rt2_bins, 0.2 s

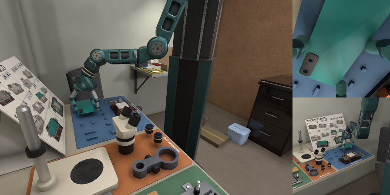R 330 -359 832, 0 0 -100, -83 56 0, 88, tips 0 -59 153, 40 23 152, -45 26 153. Base. Camera 769 213 1160, -80 -46 -38, -50 86 2

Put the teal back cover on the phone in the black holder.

0 115 153 142 128 128 130 129 128 128 128 128 128 128 128 128 128 128 128 128
